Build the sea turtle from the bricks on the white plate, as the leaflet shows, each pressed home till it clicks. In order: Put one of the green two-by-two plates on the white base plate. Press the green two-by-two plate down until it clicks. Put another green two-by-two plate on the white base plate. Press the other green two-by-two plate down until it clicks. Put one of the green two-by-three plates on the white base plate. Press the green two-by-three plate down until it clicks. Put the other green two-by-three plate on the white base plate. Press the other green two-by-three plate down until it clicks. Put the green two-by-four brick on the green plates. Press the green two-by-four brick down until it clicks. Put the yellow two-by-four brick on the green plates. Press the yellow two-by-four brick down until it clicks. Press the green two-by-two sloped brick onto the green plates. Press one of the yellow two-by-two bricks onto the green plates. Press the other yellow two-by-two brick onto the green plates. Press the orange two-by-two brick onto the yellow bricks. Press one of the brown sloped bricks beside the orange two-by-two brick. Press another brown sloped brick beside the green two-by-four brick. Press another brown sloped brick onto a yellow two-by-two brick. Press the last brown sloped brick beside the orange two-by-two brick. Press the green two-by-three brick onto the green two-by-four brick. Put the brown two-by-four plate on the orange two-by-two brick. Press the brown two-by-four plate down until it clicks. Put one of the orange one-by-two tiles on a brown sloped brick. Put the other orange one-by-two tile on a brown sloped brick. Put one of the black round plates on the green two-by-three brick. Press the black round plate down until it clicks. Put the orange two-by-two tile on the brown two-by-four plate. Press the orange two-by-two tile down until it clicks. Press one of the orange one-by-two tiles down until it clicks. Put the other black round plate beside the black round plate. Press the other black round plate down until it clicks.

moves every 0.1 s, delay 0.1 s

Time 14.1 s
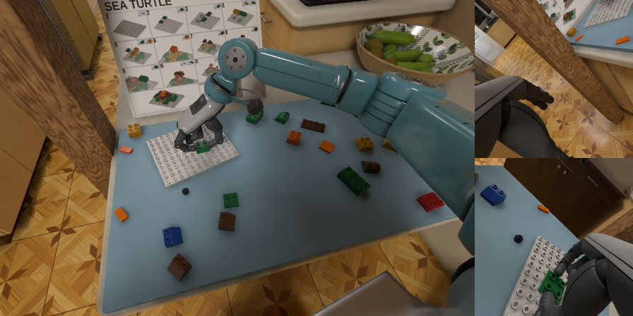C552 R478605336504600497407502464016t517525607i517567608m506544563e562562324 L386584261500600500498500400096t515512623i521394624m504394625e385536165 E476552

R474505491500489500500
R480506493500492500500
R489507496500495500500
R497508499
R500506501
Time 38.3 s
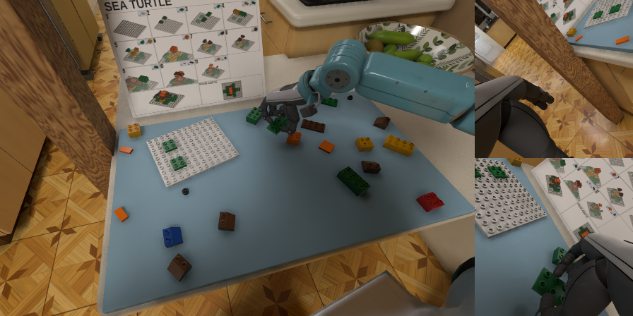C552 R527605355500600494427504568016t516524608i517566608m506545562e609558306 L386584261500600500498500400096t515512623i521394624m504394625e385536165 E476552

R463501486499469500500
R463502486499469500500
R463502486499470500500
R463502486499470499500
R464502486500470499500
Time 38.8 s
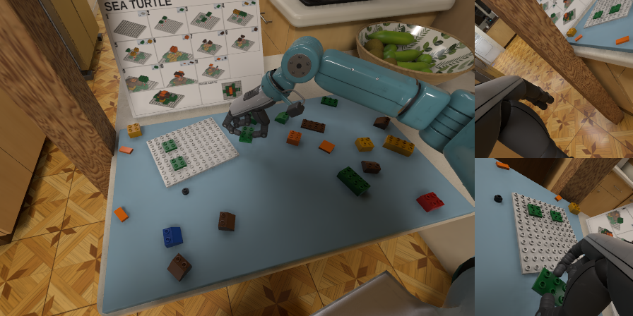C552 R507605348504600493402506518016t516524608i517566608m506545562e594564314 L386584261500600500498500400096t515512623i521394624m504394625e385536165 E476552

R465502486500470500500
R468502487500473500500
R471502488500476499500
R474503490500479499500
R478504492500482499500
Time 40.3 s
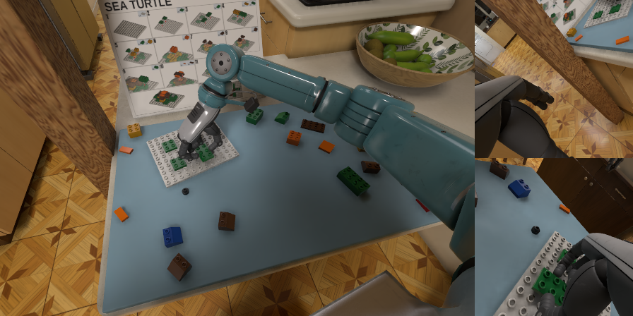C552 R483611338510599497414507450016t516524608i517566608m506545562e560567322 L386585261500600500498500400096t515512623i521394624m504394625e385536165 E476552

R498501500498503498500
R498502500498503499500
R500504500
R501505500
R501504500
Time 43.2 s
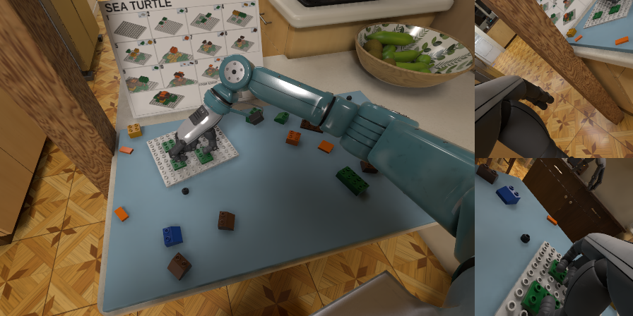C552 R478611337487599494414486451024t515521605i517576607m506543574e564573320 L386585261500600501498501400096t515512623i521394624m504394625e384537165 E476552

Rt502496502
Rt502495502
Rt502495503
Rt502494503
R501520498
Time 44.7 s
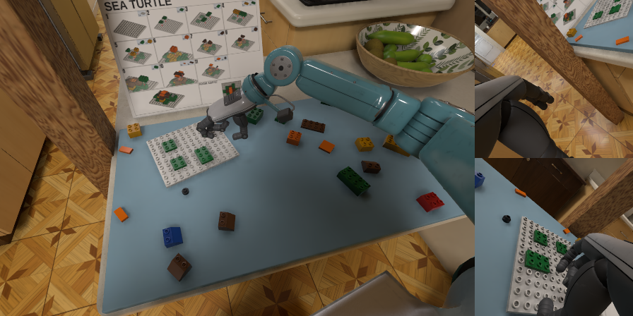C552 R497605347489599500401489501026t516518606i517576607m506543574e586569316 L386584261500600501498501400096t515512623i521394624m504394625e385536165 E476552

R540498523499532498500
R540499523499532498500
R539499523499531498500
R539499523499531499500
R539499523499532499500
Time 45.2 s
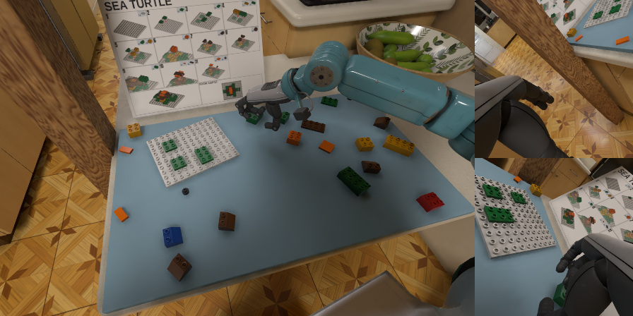C552 R520603360494600504420493560026t516518606i517576607m506543574e605563308 L386584261500600501498501400096t515512623i521394624m504394625e385536165 E476552

R540500523499532499500
R540501524498531499500
R540501524498531499500
R539501524499532499500
R539501523499532499500
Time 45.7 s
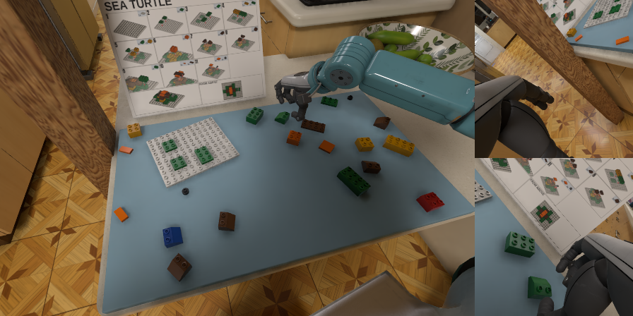C552 R542604373498600504466496594026t516518606i517576607m506543574e610560304 L386584261500600500498500400096t515512623i521394624m504394625e385536165 E476552

R540501523498531499500e499497502
R539502523498531499500e496498504
R536502522499529499500
R532503519499526500500
R527503516499521500500
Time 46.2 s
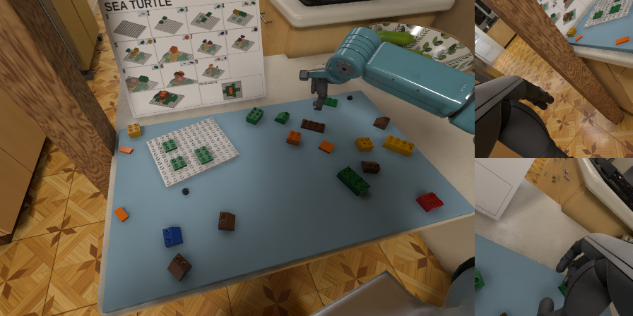C552 R560604383500600502515498599026t516518606i517576607m506543574e609560306 L386585261500600500498500400096t515512623i521394624m504394625e385536165 E476552

R522504513499517500500
R516504509499513500500
R510504506500508499500
R505503503500504499500
hold
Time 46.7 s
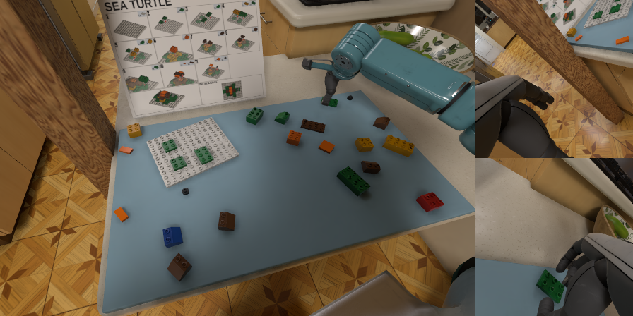C552 R569606389500600500539500592026t516518606i517576607m506543574e605562308 L386585261500600500498500400096t515512623i521394624m504394625e385536165 E476552

hold
hold
R505503505
R511506509
R513512510
R512516509
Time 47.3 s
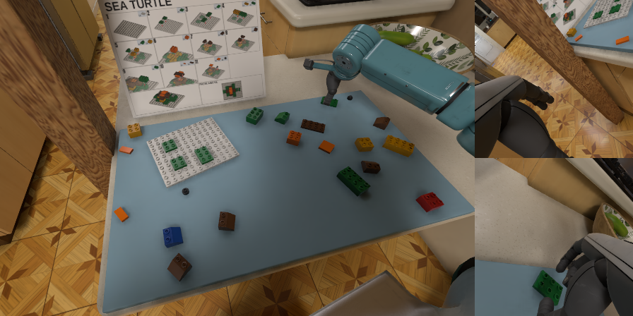C552 R572608391500600500540500592026t516518606i517576607m506543574e605562308 L386585261500600500498500400096t515512623i521394624m504394625e385536165 E476552

R508517506501500500500
R503514502
R501510500
R500506500
hold
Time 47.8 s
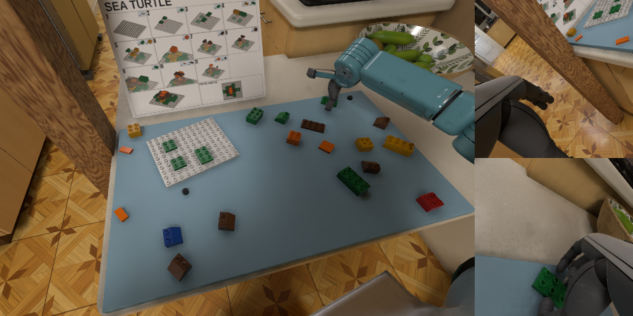C552 R575615393500600500540500592026t516518606i517576607m506543574e604564307 L386585261500600500498500400096t515512623i521394624m504394625e385536165 E476552

R500501500
hold
R500501500
Rt501503500i500498500
Rt501505500i500495500
hold
Ri500495500
Ri500496501
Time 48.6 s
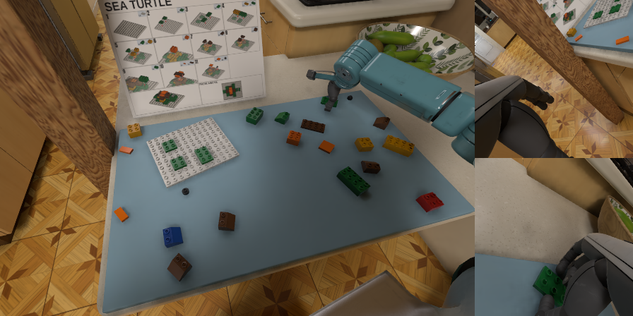C552 R575616393500600501540499592021t517522606i517572607m506543574e604565307 L386585261500600500498500400096t515512623i521394624m504394625e385536165 E476552

Ri500496501
Rt499496500i500495500
Ri500495500
Ri501495500
Rt500499500i501495500
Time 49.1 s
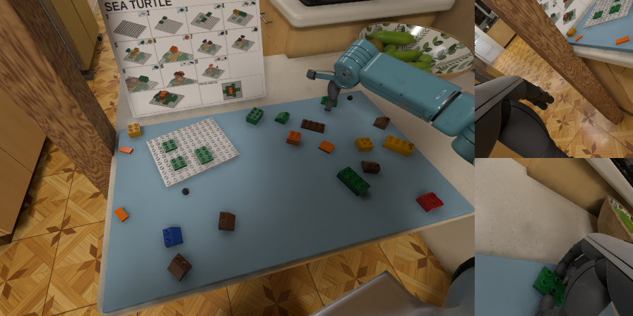C552 R575616393500600501540499592020t516520606i517566608m506543574e604565307 L386585261500600500498500400096t515512623i521394624m504394625e385536165 E476552

Ri500495500
Ri500498500
Rt500503499i500499499
Rt501505499i501497498m500500497
Rt501507499i501495498
R500498500i501494498m500500497
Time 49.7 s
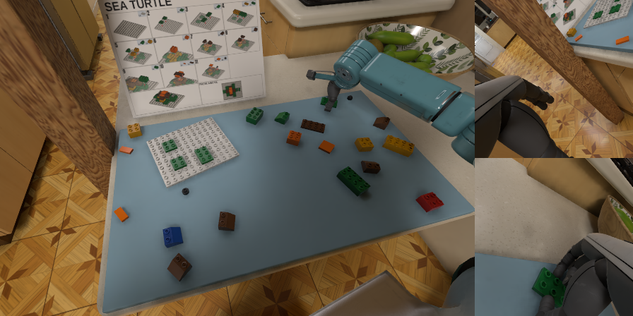C552 R575616393500600500540499592017t516521606i518564607m506543572e604565307 L386585261500600500498500400096t515512623i521394624m504394625e385536165 E476552

R500495501i501493497m500500497
R500489501t499503498m500500497
R500485500m500500497
R500484500
R500486500m500500497
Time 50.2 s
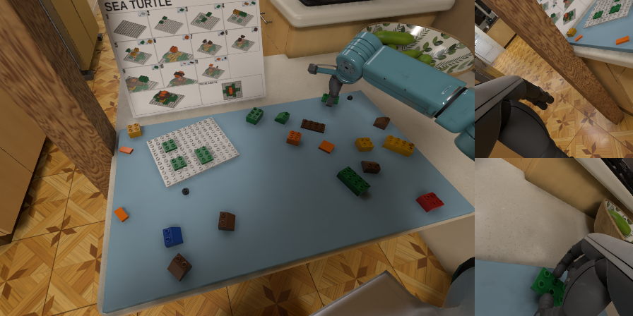C552 R575611393500600501540499592016t517523608i518565608m506543568e605563308 L386585261500600500498500400096t515512623i521394624m504394625e385536165 E476552

R500491500
hold
Rm500501498
hold
R499500500500499500500
R492497497500494500500m500501498
R484495494500488501500
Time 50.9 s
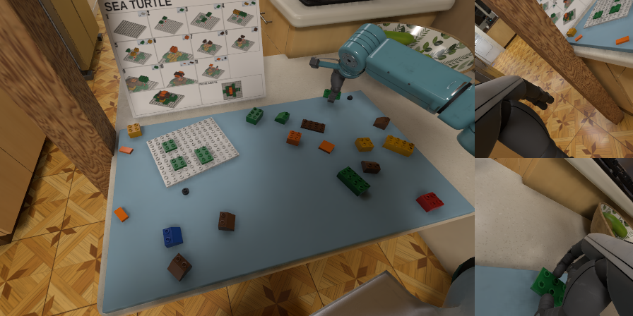C552 R575608393500600501539499592017t517523607i518565608m506544564e605562308 L386585261500600500498500400096t515512623i521394624m504394625e385536165 E476552

R473495490499481501500e505495498
R464496487499475501500e504495499
R458496485499471501500
R457497484499470501500
R456498484499470501500
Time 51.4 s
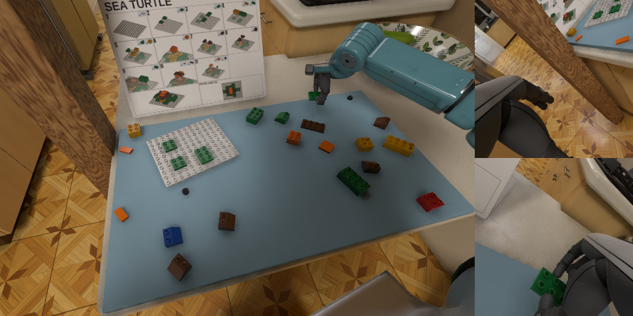C552 R560605387499600499503501600017t517523607i518565608m506545562e607560307 L386585261500600500498500400096t515512623i521394624m504394625e385536165 E476552

R456499484498470501500
R456500484498469501500
R456500484498469501500
R456499484499469501500
R456500484499470500500
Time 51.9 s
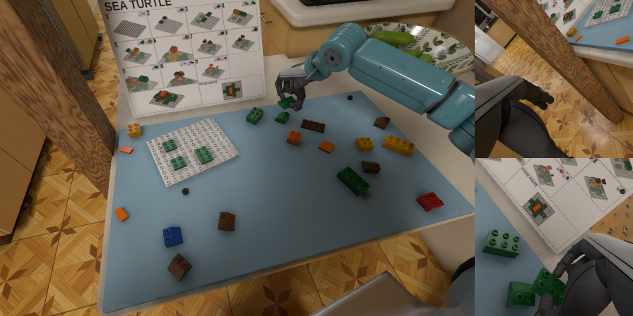C552 R536605379499600496449503586017t517523607i518565608m506545562e602563310 L386584261500600500498500400096t515512623i521394624m504394625e385536165 E476552

R456500485499470500500
R456501484498469500500
R456501484498469500500
R456501484499469499500
R456501484499470499500
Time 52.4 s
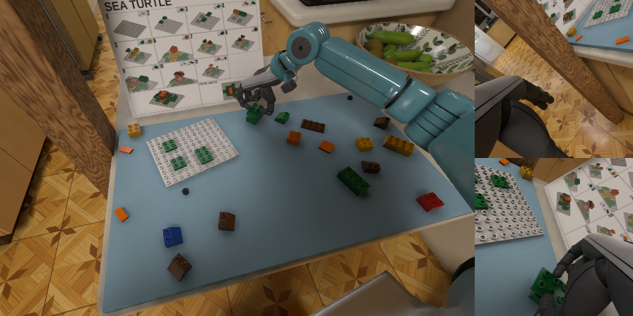C552 R513605370502600494411505546017t517523607i518565608m506545562e587566317 L386584261500600500498500400096t515512623i521394624m504394625e385536165 E476552

R456501484499470499500t498503497e456496512
R457502484499470499500e454494510
R458502485500471499500
R462503486500473499500
R466503487499476499500
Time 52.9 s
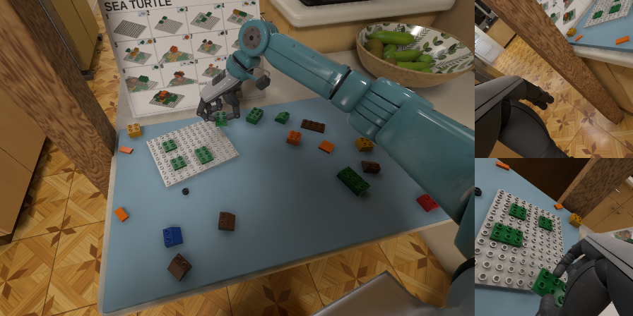C552 R490606362507600495401507492017t516523607i518565608m506545562e563564323 L386585261500600500498500400096t515512623i521394624m504394625e385536165 E476552

R470503489499479499500
R474504491500482500500
R479505492501486500500
R484507494500489499500
R491507497500494499500
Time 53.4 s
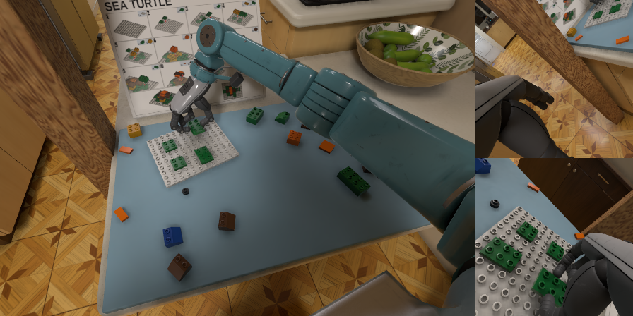C552 R474608356510599497411508455017t516523607i518565608m506545562e537558321 L386584261500600500498500400096t515512623i521394624m504394625e385536165 E476552

R497508499500498500500
R500506500
R500503500
R500501500
hold
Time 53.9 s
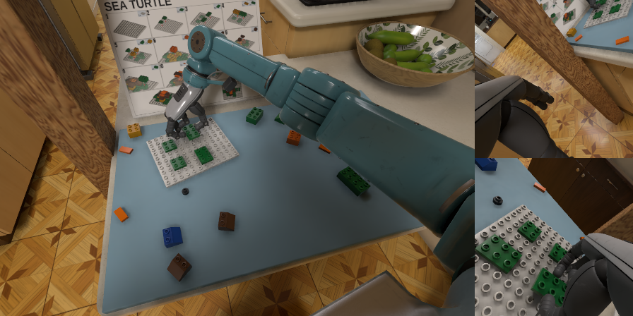C552 R472611355510599497413508452017t516523607i518565608m506545562e535558320 L386584261500600500498500400096t515512623i521394624m504394625e385536165 E476552

hold
R500501501499502501500
R499501501497504501500
R500503500
R499503500
R500504500500501500500
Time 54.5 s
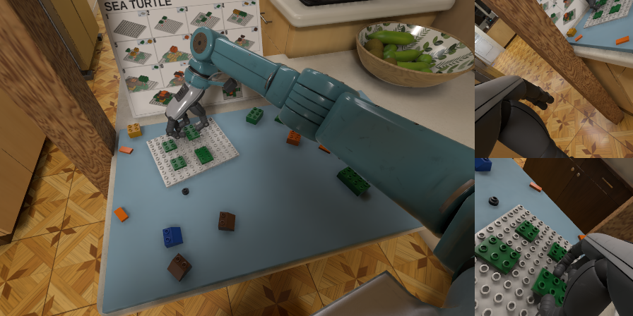C552 R472612356509599494411506455017t516523607i518565608m506545562e534559320 L386584261500600500498500400096t515512623i521394624m504394625e385536165 E476552

R500504500
R501504500
R501504500
hold
hold
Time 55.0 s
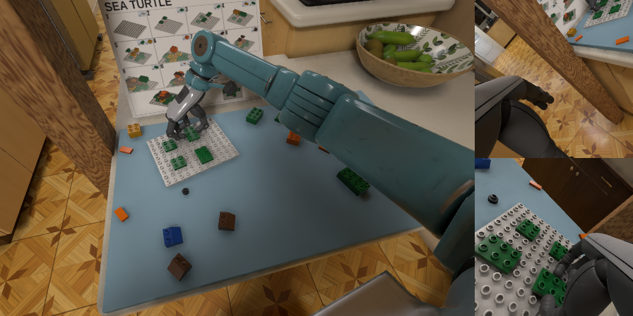C552 R472613356509599494410506456017t516522607i518565608m506545562e534559320 L386584261500600501498501400096t515512623i521394624m504394625e385536165 E476552

R501502500t500501499i501496499
R500500501t500500501i500499500
Rt500499500i500501500
R500499500t499498500i499502500
R500494499500499502500t499497500i499503500
R498488498500499504500t499496500i499503500
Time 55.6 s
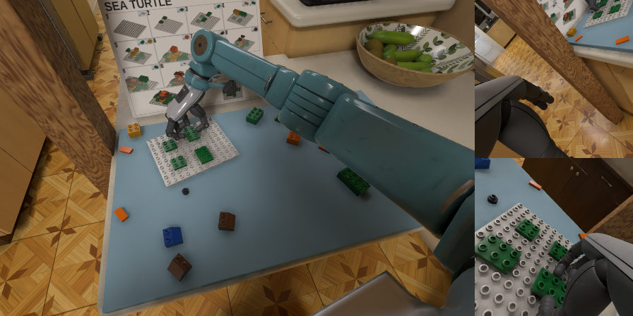C552 R472612356508599494411505455020t515521607i517567608m506545562e535559320 L386584261500600500498500400096t515512623i521394624m504394625e385536165 E476552

R494489496500498509500t499495500i499509499m500499505
R491495495499497513500t500498500i499508500m500498507
R492501495499497513500t501500500m500498508
R493503496499497510500i500502500m500500506
R496505497500498506500m500500505
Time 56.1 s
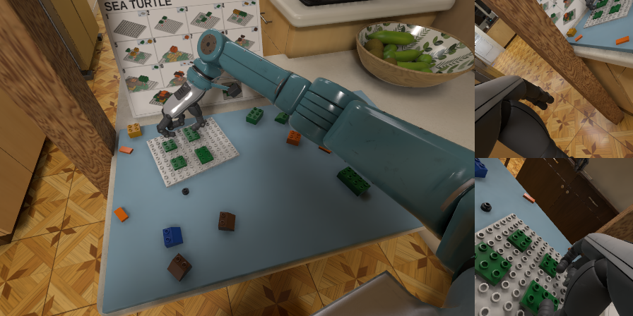C552 R468609353491599494413489452027t515517607i516575608m506543570e539563320 L386584261500600500498500400096t515512623i521394624m504394625e385536165 E476552

R499505499
R501509500m500500502
R501512499499500500500t501500500
R501514498498500500500t501500500
R502516498
